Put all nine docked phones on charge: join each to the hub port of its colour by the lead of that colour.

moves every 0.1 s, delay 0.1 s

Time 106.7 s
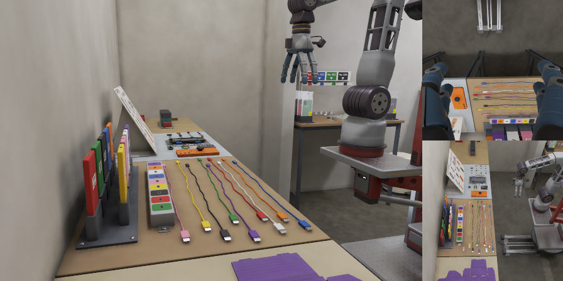C512 R573501512500600499524499403126t518426647i518574647m482574647r482426647e660418543

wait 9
R500501498500499500500
R500505490501495499500t500504500i500496500m500496500r500504500
R500511479502490497500t500507500i500493500m500493500r500507500
R500520461503481495500t500510500i500490500m500490500r500510500
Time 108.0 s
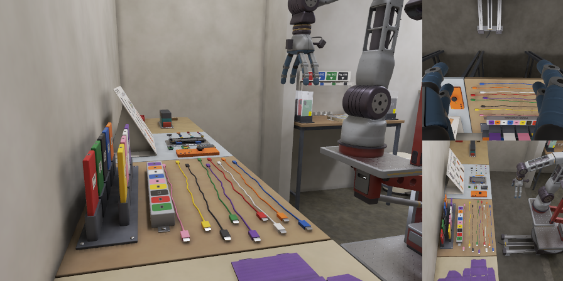C512 R573504507502600501531500405124t518430647i518570647m482570647r482430647e656418542

R501528445503471494500t500510500i500490500m500490500r500510500
R501532436503464494500t500509500i500490500m500490500r500510500
R501533434503461496500t500507500i500490500m500490500r500511500
R501534433502460497500t500505500i500489500m500489500r500511500
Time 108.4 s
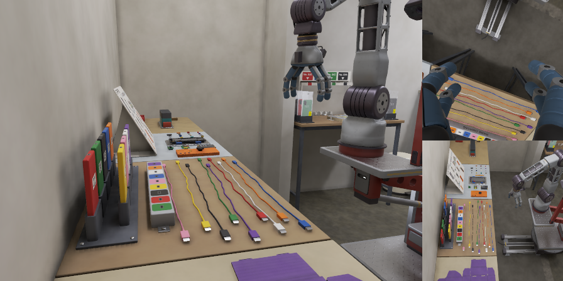C512 R574517482507599509573501431099t518442647i518557647m482557647r482443647e637418531

R502534433500459498500t500505500i500489500m500489500r500511500
R502534433500460498500t500506500i500489499m500489499r500511498
R502534433499462499500t500507500i500489494m500489494r500511494
R502534432499465499500t500508499i500489489m500489489r500511489
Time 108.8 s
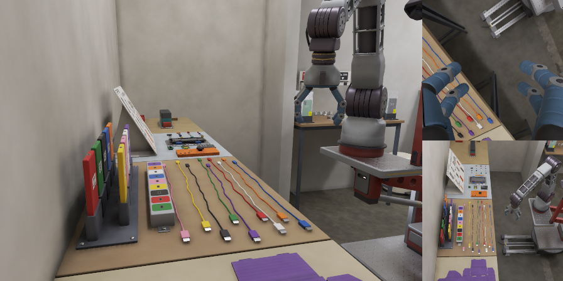C512 R575531453503599514599500483078t518449647i518543645m482543645r482457645e624423510

R502533435498470500500t500509497i500489486m500489486r500510486
R501530442498477500500t500509494i500490489m500490489r500510489
R501523453498484500500t500509491i500490494m500490494r500510494
R500516468499490500500t500509488i500490498m500490498r500510498
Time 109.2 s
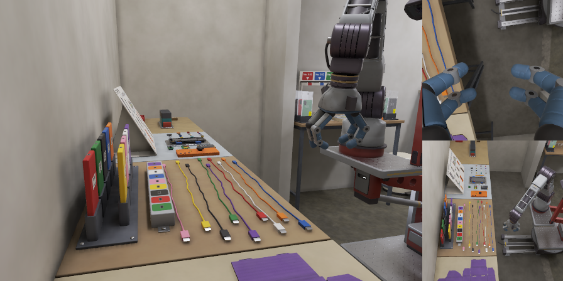C512 R576544428498599513598499519053t518461641i518530631m482530631r482470631e618433490

R500509481499495500500t500510489i500490499m500490499r500510499
R500504491t500509494i500494500m500494500r500505500
Rt500507498i500495500m500495500r500505500
Rt500506499i500496500m500496500r500505500
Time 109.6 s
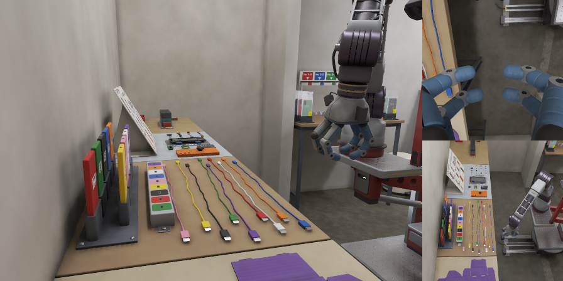C512 R577546423498599513597499523034t518471631i518521631m482521631r482479631e617436486

Rt500505500r500504500
Rt500506500
Rt500506500i500499500m500499500
Rt500505500 B501500500
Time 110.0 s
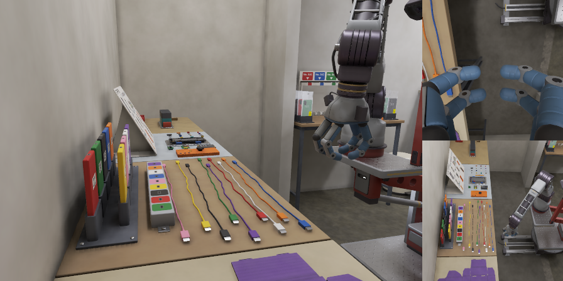C512 R577546423498599512597499523023t518478631i518518631m482518631r482483631e617435486

Rt500502498i500496498m500496498r500504498 B510500500
Rt500505497i500489495m500489495r500511495 B525500500
Rt500501500i500499500m500499500r500501500 B541500500
Ri500503502m500503502r500497502 B551500500
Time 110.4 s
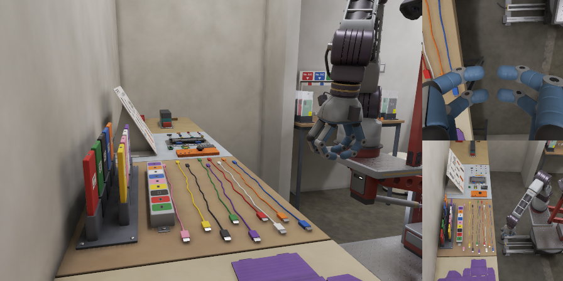C512 R567546421498599512597500523011t518484629i518511628m482511628r482489628e608435484

Rr500494503 B555500500
B553500500
B544500500
R500500500i500501500m500501500r500499500 B531500501
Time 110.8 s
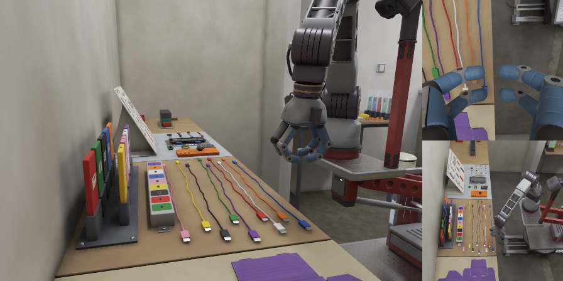C512 R548546416498599512597499523017t518483630i518516631m482516631r482484631e591435480

B514500501
hold
hold
hold
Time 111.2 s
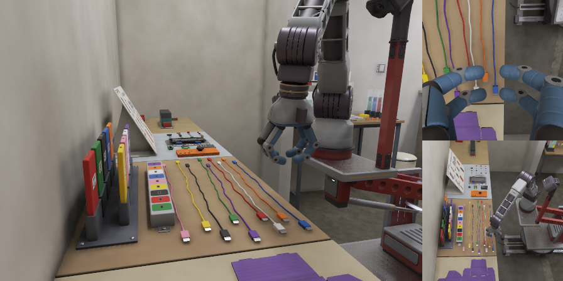C512 R542546415498599512597499523018t518483630i518517631m482517631r482483631e583435478

hold
hold
R498507499
R495515499
R492528498499500500500
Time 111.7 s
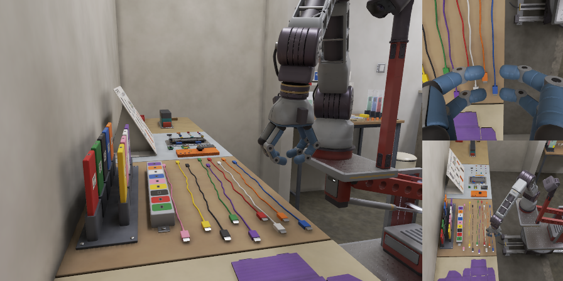C512 R542547415498599512597500523018t518483630i518517631m482517631r482483631e583436477

R490536497
R490537497499500500500
R491532497
R494522498499500500500
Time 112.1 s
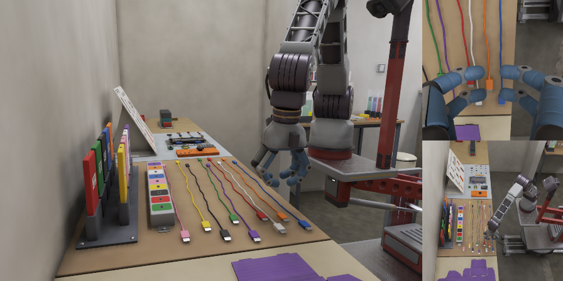C512 R538563413498599511597500523018t518483630i518517631m482517631r482483631e576443470

R497513499
R500505500
R500503500
hold
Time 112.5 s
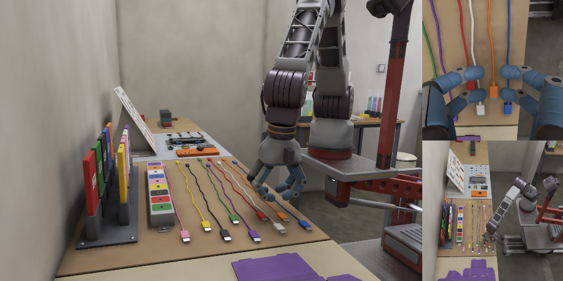C512 R537568413498599510597500523018t518483630i518517631m482517631r482483631e575445468

R500500500
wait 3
R501500500
hold
hold
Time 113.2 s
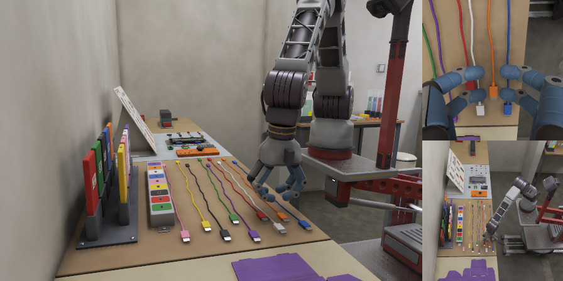C512 R537568413498599510597500523018t518483630i518517631m482517631r482483631e575445468

hold
R500501500t500501500i500499500m500499500r500501500
R501503500t500505498i500494497m500494497r500506497
R501505501t500502500i500498500m500498500r500501500
R501506501t500503499i500495498m500495498r500504498
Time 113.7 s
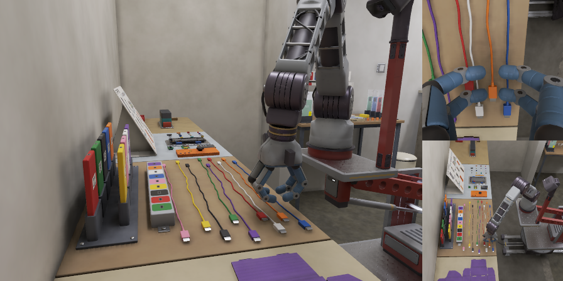C512 R537569413498599510597500523012t518486630i518514629m482514629r482486629e575445468

R501506500t500499501i500501501m500501501r500499501
R501505499r500499501
R501505500
R500506500
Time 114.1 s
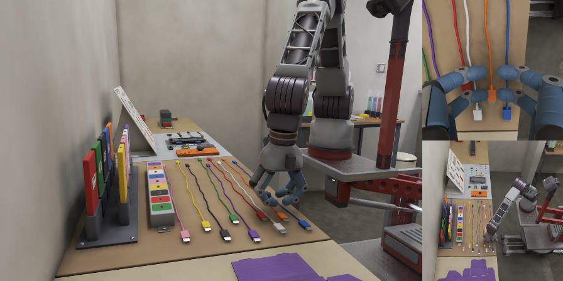C512 R537571413498599510597500523013t518485630i518514630m482514630r482485630e574446467

R500506500500501500500
R500506500
R500506500
R500506500
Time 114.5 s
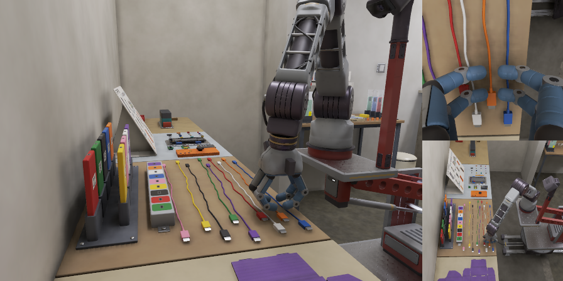C512 R537574413498599510597500522013t518485630i518514630m482514630r482485630e574448466

R500505500
R500505500
R500506500
R500506500
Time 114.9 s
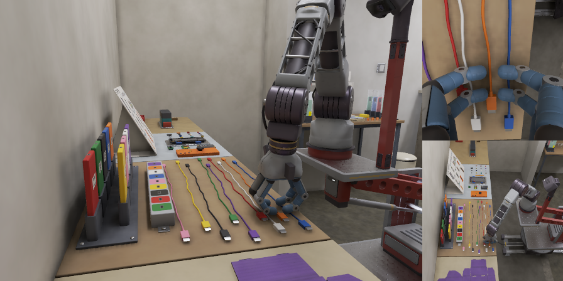C512 R537576413498599510597500522013t518485630i518514630m482514630r482486630e573449465

R500500500
R501499501
Rr500499501
hold
hold
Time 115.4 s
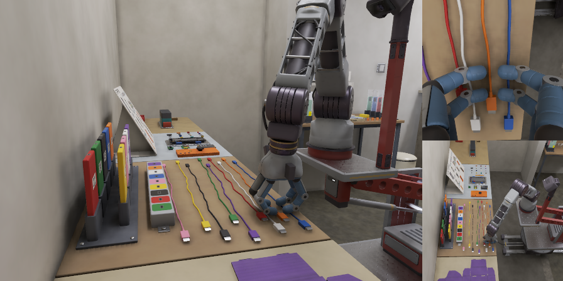C512 R538576413498599510597500522013t518485630i518514630m482514630r482485630e573448465

hold
Rt500503500i500498500m500498500r500502500
R500500501t500505500i500495500m500495500r500505500
Rt500505500
Rt500504500i500495500m500495500r500505500
Rt500503500i500495500m500495500r500505500
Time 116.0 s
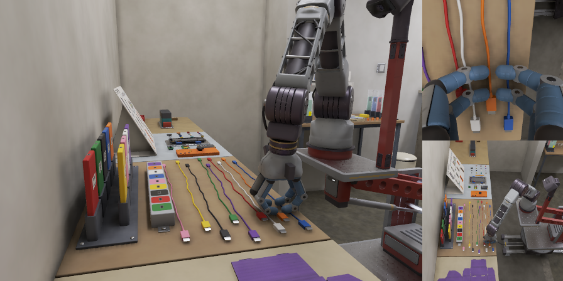C512 R538576413498599510597500522005t518490630i518510630m482510630r482489631e573448465

Rt500503500i500495500m500495500r500505500
Rt500504500i500496500m500496500r500505500
Rt500504500i500497500m500500499r500500499
Rt500502498i500496498m500495497r500505497
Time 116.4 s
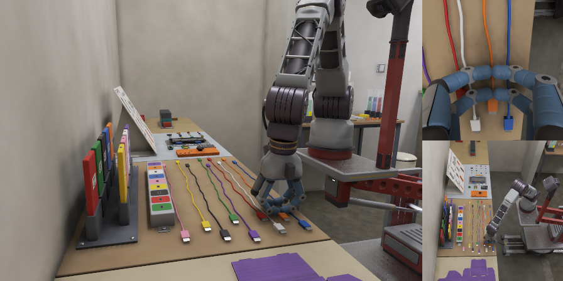C512 R538576413498599510597500522000t518493631i518506631m482507631r482492632e573448465

Rt500505496i500490494m500489494r500510494
Rt500508494i500485490m500485491r500515491
Rt500509494m500484490r500516490
hold
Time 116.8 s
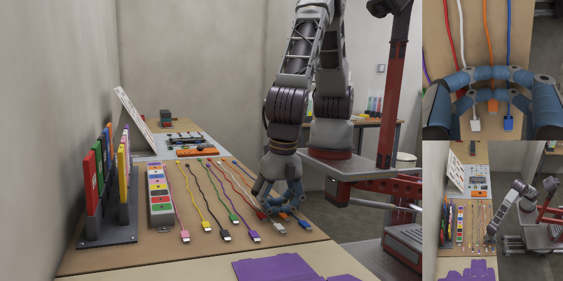C512 R538576413498599510597500522000t518494630i518504630m482507631r482492631e573448465

hold
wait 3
R499500500
hold
hold
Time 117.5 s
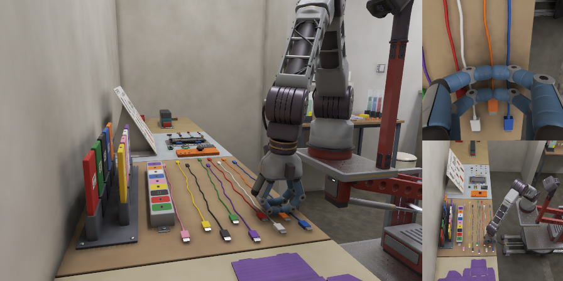C512 R537576413498599510597500522000t518494630i518504630m482507631r482492631e573448465

hold
R499490503499500501500
R498478506496503502500
R494467513490516505500
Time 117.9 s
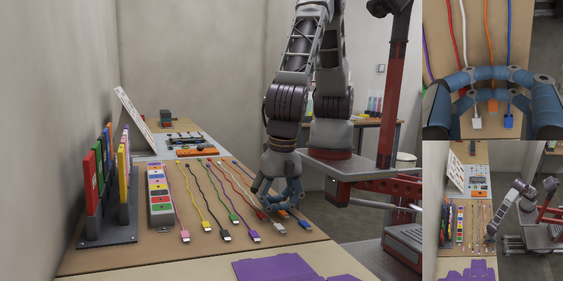C512 R537572414497600508598502521000t518494630i518504630m482507631r482492631e575445469

R489463519484530507500
R484465524480540507500
R482473525478545505500
R480479525477546504500
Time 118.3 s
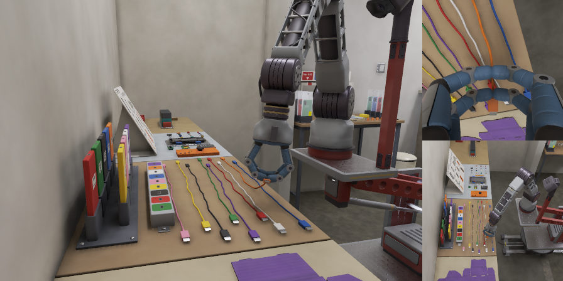C512 R530557423485598485593509465000t518494630i518504630m482507631r482492631e580431487

R479482525477546502500
R478484524476545500500
R477486524475545499500
R476488524473544498500
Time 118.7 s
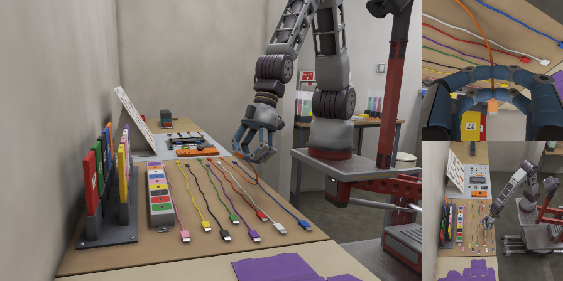C512 R520550433468589467550486414000t518494630i518504630m482507631r482492631e584425500

R476490523472542497500
R478492521475536497500
R481494518478530497500
R483495516479527497500
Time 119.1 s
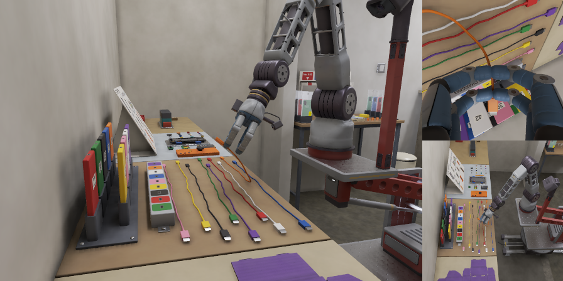C512 R510546441451576458499451413000t518494630i518504630m482507631r482492631e584424506

R480494518474530496500
R475494521468535495500
R472495523465536494500
R471495523463535494500
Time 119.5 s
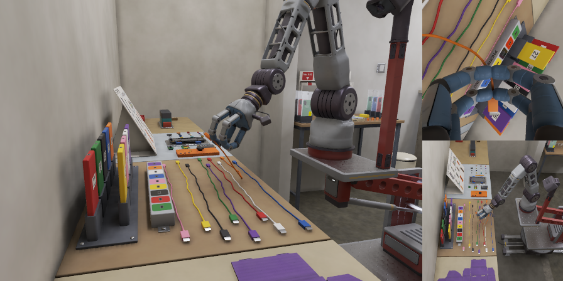C512 R499543450435561455460422453000t518494630i518504630m482507631r482492631e580425507

R470495522461533495500
R469497522459531496500
R468498522457529497500
R467499521456527498500
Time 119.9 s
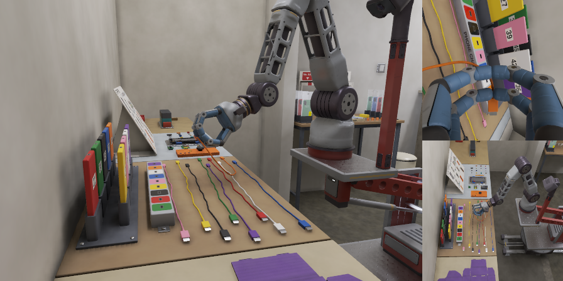C512 R485541460418540459448419526000t518494630i518504630m482507631r482492631e569430505

R466501520455524499500
R464503519453521501500
R462505518452518503500
R462508516453515505500
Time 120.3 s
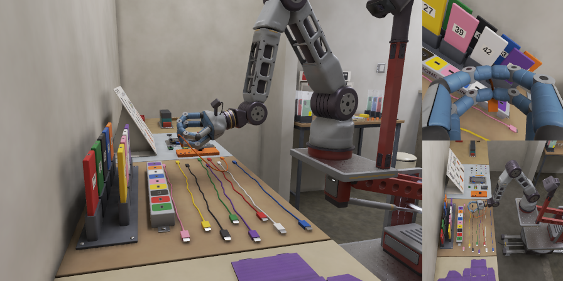C512 R469541468406514468465460585000t518494630i518504630m482507631r482492631e551442500

R463513512460510506500
R466516507470506507500
R475515502484503505500
R485512498494502502500
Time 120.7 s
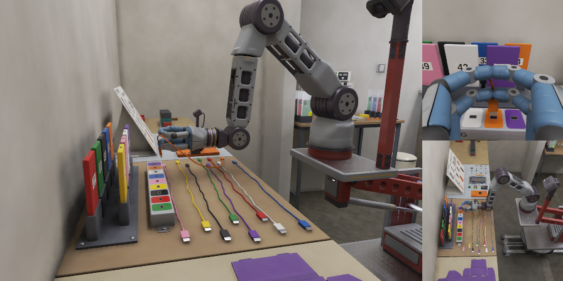C512 R455547472403494476476499597000t518494630i518504630m482507631r482492631e535459496

R492506499499501501500
hold
hold
hold
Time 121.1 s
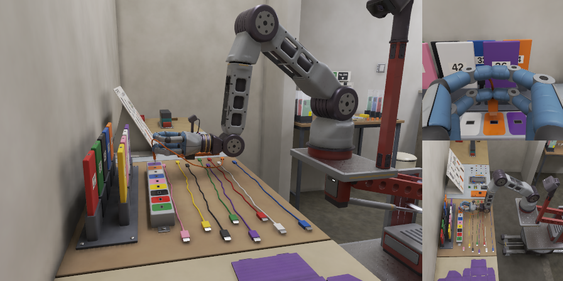C512 R453548472403493477477500597000t518494630i518504630m482507631r482492631e533461495

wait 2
R500502500
R500505500
R500506500
R501506500
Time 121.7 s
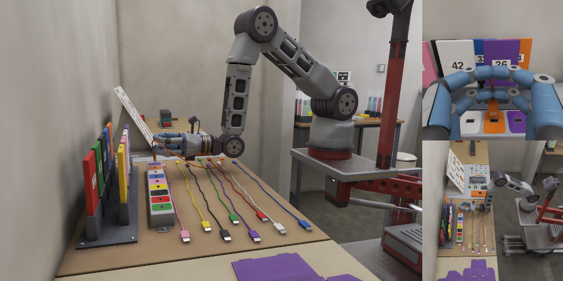C512 R453550472403493477477500597000t518494630i518504630m482507631r482492631e533462495

R501506500
R500506500
R499505500
R499504500
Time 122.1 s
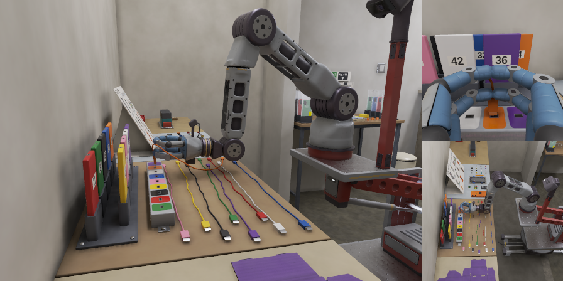C512 R453552472403493477477500597000t518494630i518504630m482507631r482492631e531465494

R499503500
R499503500
R499503500
R500503500
